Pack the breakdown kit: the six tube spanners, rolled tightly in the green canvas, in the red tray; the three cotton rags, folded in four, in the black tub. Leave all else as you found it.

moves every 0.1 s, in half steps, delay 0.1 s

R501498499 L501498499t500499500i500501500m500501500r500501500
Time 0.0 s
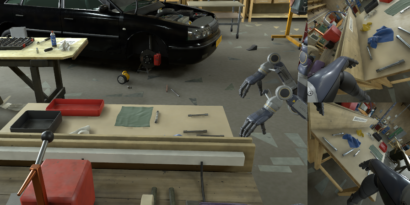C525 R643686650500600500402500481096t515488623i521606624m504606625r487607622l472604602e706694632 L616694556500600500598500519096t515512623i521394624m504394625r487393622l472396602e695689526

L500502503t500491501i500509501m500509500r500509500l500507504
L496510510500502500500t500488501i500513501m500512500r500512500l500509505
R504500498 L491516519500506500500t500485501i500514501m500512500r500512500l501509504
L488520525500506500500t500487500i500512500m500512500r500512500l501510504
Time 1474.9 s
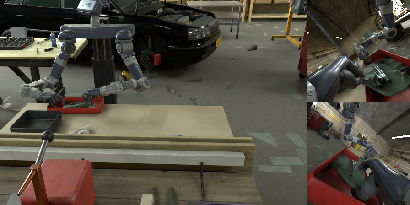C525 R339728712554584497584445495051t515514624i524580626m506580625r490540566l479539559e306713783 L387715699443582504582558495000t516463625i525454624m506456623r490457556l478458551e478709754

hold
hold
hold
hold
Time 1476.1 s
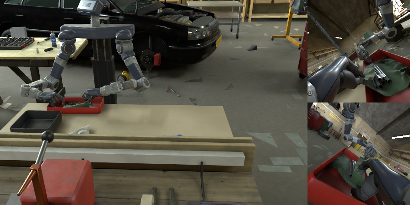C525 R339728712554584497584445495051t515514624i524580626m506580625r490540566l479539559e306713783 L387715699443582504582558495000t516463625i525454624m506456623r490457556l478458551e478709754

hold
hold
hold
hold
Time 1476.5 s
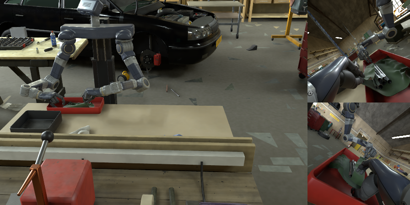C525 R339728712554584497584445495051t515514624i524580626m506580625r490540566l479539559e306713783 L387715699443582504582558495000t516463625i526454624m506456623r490457556l478458551e478709754

hold
hold
hold
hold
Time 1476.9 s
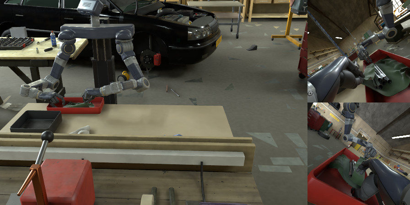C525 R339728712554584497584445495051t515514624i524580626m506580625r490540566l479539559e306713783 L387715699443582504582558495000t516463625i526454624m506456623r490457556l478458551e478709754

hold
hold
hold
hold
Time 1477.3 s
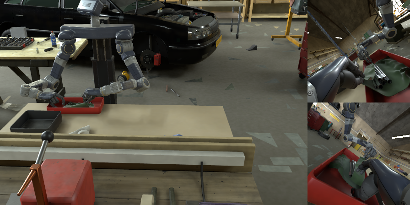C525 R339728712554584497584445495051t515514624i524580626m506580625r490540566l479539559e306713783 L387715699443582504582558495000t516463625i526454624m506456623r490457556l478458551e478709754

hold
hold
hold
hold
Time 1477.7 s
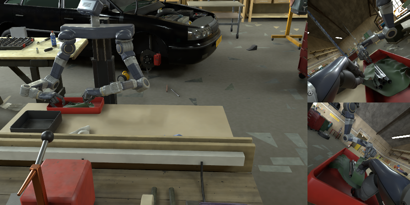C525 R339728712554584497584445495051t515514624i524580626m506580625r490540566l479539559e306713783 L387715699443582504582558495000t516463625i526454624m506456623r490457556l478458551e478709754

hold
hold
hold
hold
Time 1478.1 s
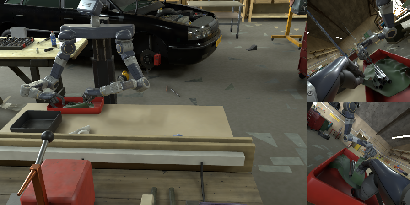C525 R339728712554584497584445495051t515514624i524580626m506580625r490540566l479539559e306713783 L387715699443582504582558495000t516463625i526454624m506456623r490457556l478458551e478709754

R504498501499498499500
R506500503
R509500502
R511502502500500497500
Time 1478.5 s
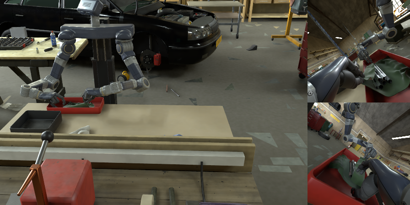C525 R340728712555583497583445496051t515514624i524580626m506580625r490540566l479539559e307713783 L387715699443582504582558495000t516463625i526454624m506456623r490457556l478458551e478709754

R511502502
R510500504
R510500504499500499500
R511502502
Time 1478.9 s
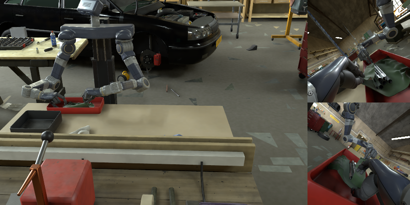C525 R343728712557582497582443496051t515514624i524580626m506580625r490540566l479539559e308714783 L387715699443582504582558495000t516463625i526454624m506456623r490457556l478458551e478709754

R511500502500500497500
R511500502500500497500
R511500502500500494500
R511500502500500494500
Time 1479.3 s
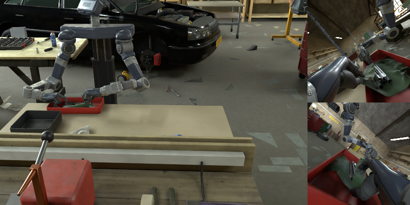C525 R345729712559581497581441496051t515514624i524580626m506580625r490540566l479539559e310715784 L387715699443582504582558495000t516463625i526454624m506456623r490457556l478458551e478709754

R510500501500500494500
R510500501500500494500
R510498501
R510498501500500497500
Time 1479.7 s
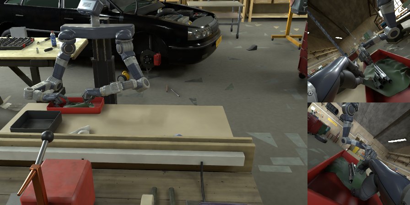C525 R347728712562579497579438496051t515514624i524580626m506580625r490540566l479539559e311716784 L387715699443582504582558495000t516463625i526454624m506456623r490457556l478458551e478709754

R510498501
R509498502
R507498501499500499500
R506500503
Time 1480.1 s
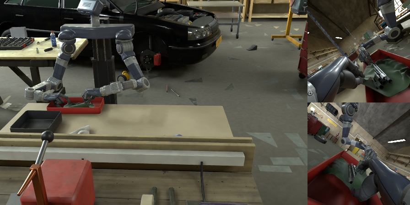C525 R349728712563578497578437496051t515513624i524580626m506580625r490540566l479539559e312716784 L387715699443582504582558495000t516463625i526454624m506456623r490457556l478458551e478709754

R504500501
Rt500501501
hold
hold
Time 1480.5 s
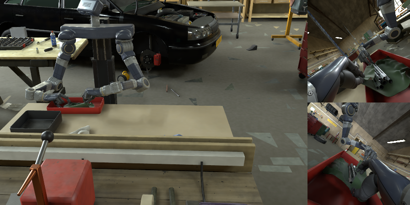C525 R349728712563578496578437496051t515514625i524580626m506580625r490540566l479539559e312716784 L387715699443582504582558495000t516463625i526454624m506456623r490457556l478458551e478709754

hold
hold
hold
Rt499500499
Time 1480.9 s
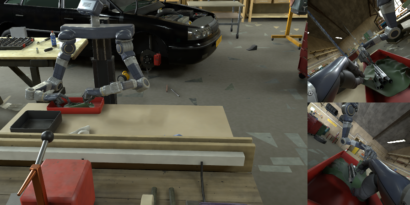C525 R349728712563578496578437496051t515514625i524580626m506580625r490540566l479539559e312716784 L387715699443582504582558495000t516463625i526454624m506456623r490457556l478458551e478709754

hold
hold
hold
hold
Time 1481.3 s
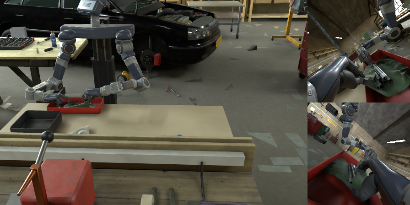C525 R349728712563578497578437496051t515514624i524580626m506580625r490540566l479539559e312716784 L387715699443582504582558495000t516463625i526454624m506456623r490457556l478458551e478709754

hold
hold
hold
hold
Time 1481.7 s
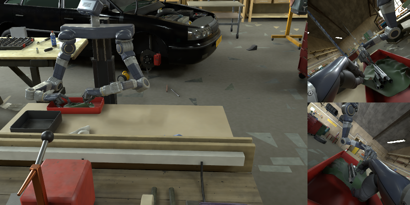C525 R349728712563578497578437496051t515514624i524580626m506580625r490540566l479539559e312716784 L387715699443582504582558495000t516463625i526454624m506456623r490457556l478458551e478709754

hold
Rt500500501
hold
hold
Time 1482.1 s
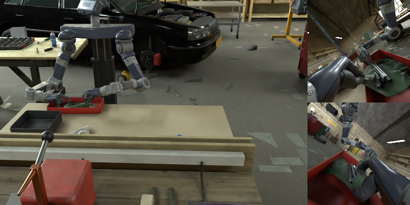C525 R349728712563578496578437496051t515514625i524580626m506580625r490540566l479539559e312716784 L387715699443582504582558495000t516463625i526454624m506456623r490457556l478458551e478709754

Rt501500500
hold
hold
Rt500499500
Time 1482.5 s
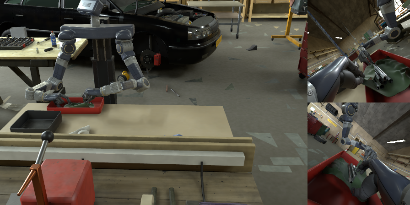C525 R349728712563578496578437496051t515514625i524580626m506580625r490540566l479539559e312716784 L387715699443582504582558495000t516463625i526454624m506456623r490457556l478458551e478709754

hold
hold
Rt500499499
hold
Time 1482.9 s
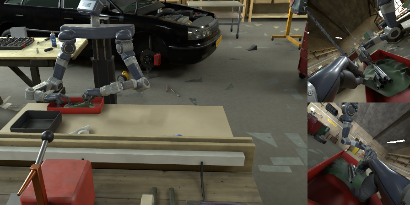C525 R349728712563578496578437496051t515514625i524580626m506580625r490540566l479539559e312716784 L387715699443582504582558495000t516463625i526454624m506456623r490457556l478458551e478709754

hold
hold
hold
R500498503t500501501
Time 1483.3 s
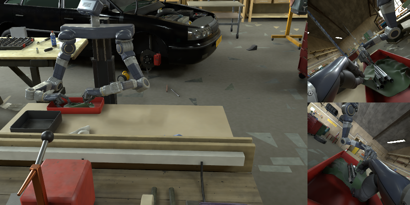C525 R349728712563578497578437496052t515513624i524580626m506580625r490540566l479539559e312716784 L387715699443582504582558495000t516463625i526454624m506456623r490457556l478458551e478709754

hold
hold
hold
hold
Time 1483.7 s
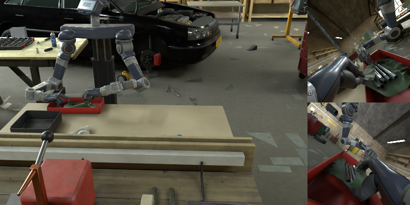C525 R349728712563578496578437496051t515514625i524580626m506580625r490540566l479539559e312716784 L387715699443582504582558495000t516463625i526454624m506456623r490457556l478458551e478709754

hold
hold
hold
hold
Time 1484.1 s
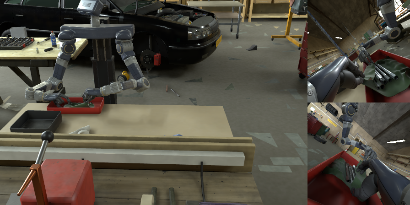C525 R349728712563578496578437496051t515514625i524580626m506580625r490540566l479539559e312716784 L387715699443582504582558495000t516463625i526454624m506456623r490457556l478458551e478709754

hold
hold
hold
hold
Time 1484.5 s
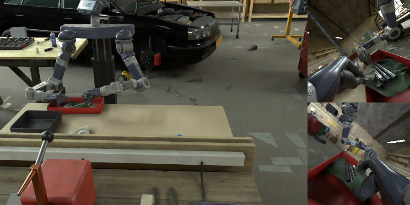C525 R349728712563578496578437496051t515514625i524580626m506580625r490540566l479539559e312716784 L387715699443582504582558495000t516463625i526454624m506456623r490457556l478458551e478709754

R499498501501500501500
R493498502502502504500
R490498502500502506500
R487498502499500507500
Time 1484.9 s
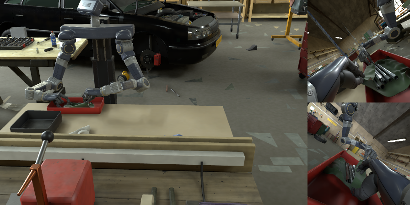C525 R348728712561579497579439495051t515514625i524580626m506580625r490540566l479539559e312716784 L387715699443582504582558495000t516463625i526454624m506456623r490457556l478458551e478709754

R486496501500500508500
R486496501500500508500e483490498
R487494499500500506500
R487492499500500506500
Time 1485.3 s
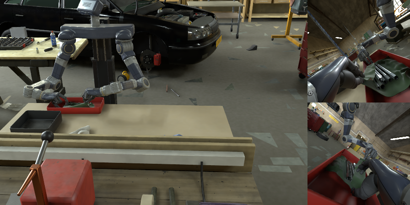C525 R344728712556583497582443495051t515514625i524580626m506580625r490540566l479539559e309714784 L387715699443582503582558495000t516463625i526454624m506456623r490457556l478458551e478709754

R489492498500500506500
R490494496
R493496499500500503500
R496496502500500503500
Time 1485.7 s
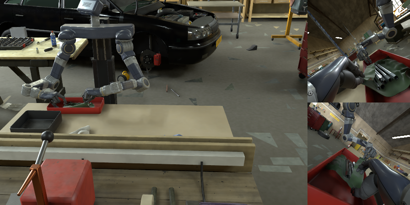C525 R342727711554584497584446495051t515514625i524580626m506580625r490540566l479539559e307713782 L387715699443582504582558495000t516463625i526454624m506456623r490457556l478458551e478709755

hold
hold
hold
hold
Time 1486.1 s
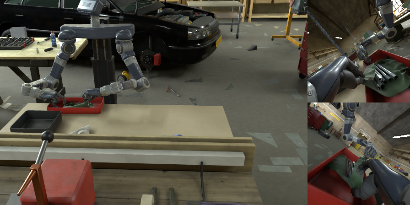C525 R341726711553585497584447495051t515514625i524580626m506580625r490540566l479539559e306713782 L387715699443582504582558495000t516463625i526454624m506456623r490457556l478458551e478709755

hold
hold
hold
hold
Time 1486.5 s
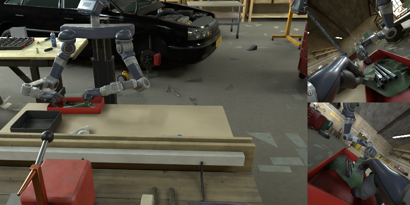C525 R341726711553585497584447495051t515514625i524580626m506580625r490540566l479539559e306713782 L387715699443582504582558495000t516463625i526454624m506456623r490457556l478458551e478709755

hold
hold
hold
hold
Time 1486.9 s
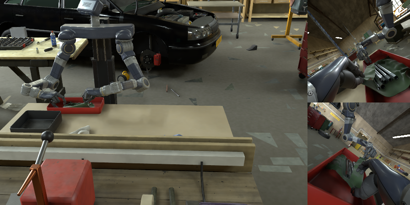C525 R341726711553585497584447495051t515514625i524580626m506580625r490540566l479539559e306713782 L387715699443582504582558495000t516463625i526454624m506456623r490457556l478458551e478709755

hold
hold
hold
hold
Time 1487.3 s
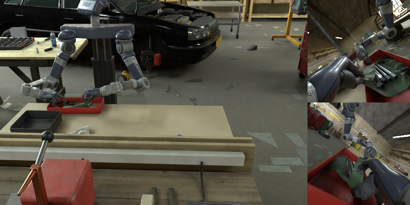C525 R341726711553585497584447495051t515514625i524580626m506580625r490540566l479539559e306713782 L387715699443582504582558495000t516463625i526454624m506456623r490457556l478458551e478709755

hold
hold
hold
hold
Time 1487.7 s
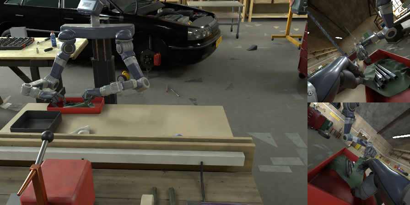C525 R341726711553585497584447495051t515514625i524580626m506580625r490540566l479539559e306713782 L387715699443582504582558495000t516463625i526454624m506456623r490457556l478458551e478709755

hold
hold
hold
hold
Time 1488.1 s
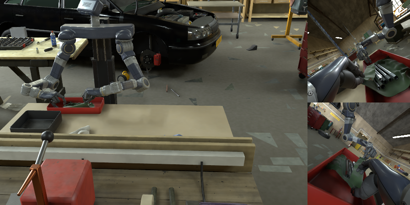C525 R341726711553585497584447495051t515514625i524580626m506580625r490540566l479539559e306713782 L387715699443582504582558495000t516463625i526454624m506456623r490457556l478458551e478709755

hold
hold
hold
hold
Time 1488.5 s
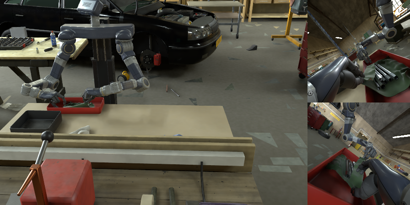C525 R341726711553585497584447495051t515514625i524580626m506580625r490540566l479539559e306713782 L387715699443582504582558495000t516463625i526454624m506456623r490457556l478458551e478709755

hold
hold
hold
hold
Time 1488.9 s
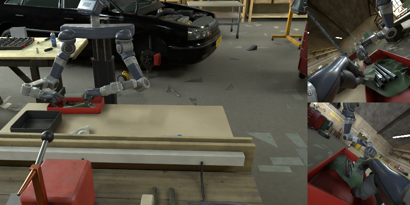C525 R341726711553585497584447495051t515514625i524580626m506580625r490540566l479539559e306713782 L387715699443582504582558495000t516463625i526454624m506456623r490457556l478458551e478709755

hold
hold
hold
hold
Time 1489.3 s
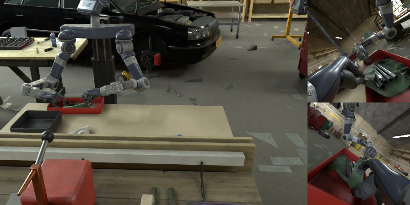C525 R341726711553585497584447495051t515514625i524580626m506580625r490540566l479539559e306713782 L387715699443582504582558495000t516463625i526454624m506456623r490457556l478458551e478709755

hold
hold
hold
hold
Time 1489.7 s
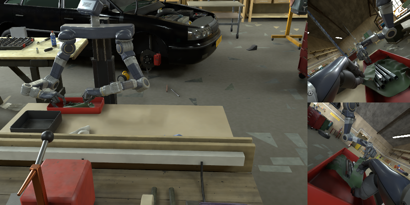C525 R341726711553585497584447495051t515514625i524580626m506580625r490540566l479539559e306713782 L387715699443582504582558495000t516463625i526454624m506456623r490457556l478458551e478709755

hold
hold
hold
hold
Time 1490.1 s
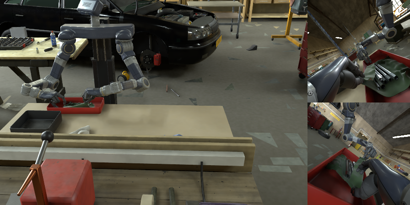C525 R341726711553585497584447495051t515514625i524580626m506580625r490540566l479539559e306713782 L387715699443582504582558495000t516463625i526454624m506456623r490457556l478458551e478709755

hold
hold
hold
hold
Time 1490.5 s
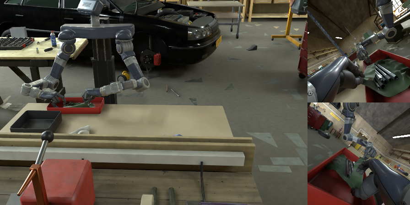C525 R341726711553585497584447495051t515514625i524580626m506580625r490540566l479539559e306713782 L387715699443582504582558495000t516463625i526454624m506456623r490457556l478458551e478709755

hold
hold
hold
hold
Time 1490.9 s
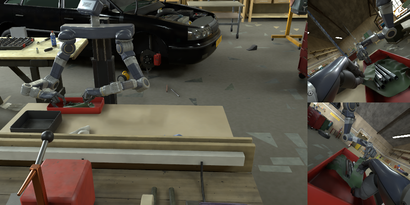C525 R341726711553585497584447495051t515514625i524580626m506580625r490540566l479539559e306713782 L387715699443582504582558495000t516463625i526454624m506456623r490457556l478458551e478709755

hold
hold
hold
hold
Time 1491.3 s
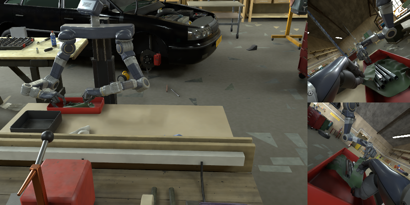C525 R341726711553585497584447495051t515514625i524580626m506580625r490540566l479539559e306713782 L387715699443582504582558495000t516463625i526454624m506456623r490457556l478458551e478709755

hold
hold
hold
hold
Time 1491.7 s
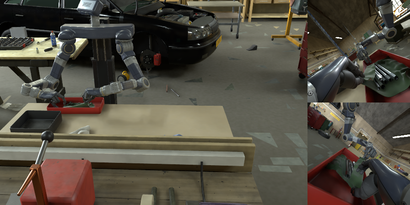C525 R341726711553585497584447495051t515514625i524580626m506580625r490540566l479539559e306713782 L387715699443582504582558495000t516463625i526454624m506456623r490457556l478458551e478709755

hold
hold
hold
hold
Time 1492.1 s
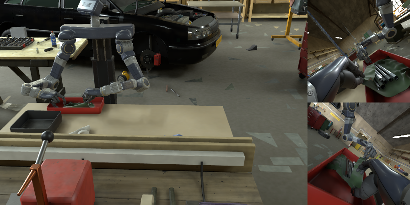C525 R341726711553585497584447495051t515514625i524580626m506580625r490540566l479539559e306713782 L387715699443582504582558495000t516463625i526454624m506456623r490457556l478458551e478709755

hold
hold
hold
hold
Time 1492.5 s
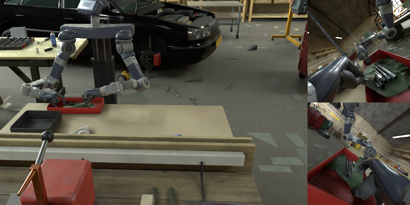C525 R341726711553585497584447495051t515514625i524580626m506580625r490540566l479539559e306713782 L387715699443582504582558495000t516463625i526454624m506456623r490457556l478458551e478709755

hold
hold
hold
hold
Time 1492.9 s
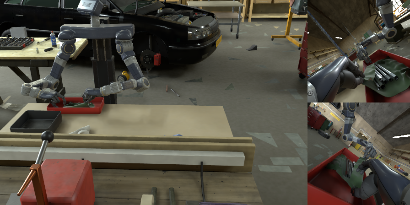C525 R341726711553585497584447495051t515514625i524580626m506580625r490540566l479539559e306713782 L387715699443582504582558495000t516463625i526454624m506456623r490457556l478458551e478709755

hold
hold
hold
hold
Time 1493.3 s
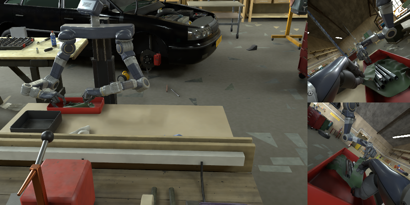C525 R341726711553585497584447495051t515514625i524580626m506580625r490540566l479539559e306713782 L387715699443582504582558495000t516463625i526454624m506456623r490457556l478458551e478709755

hold
hold
hold
hold
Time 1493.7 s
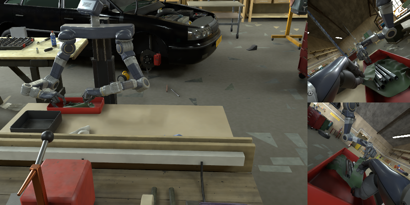C525 R341726711553585497584447495051t515514625i524580626m506580625r490540566l479539559e306713782 L387715699443582504582558495000t516463625i526454624m506456623r490457556l478458551e478709755

hold
hold
hold
hold
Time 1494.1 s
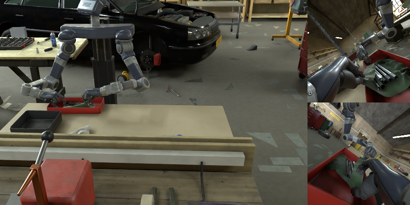C525 R341726711553585497584447495051t515514625i524580626m506580625r490540566l479539559e306713782 L387715699443582504582558495000t516463625i526454624m506456623r490457556l478458551e478709755

hold
hold
hold
hold
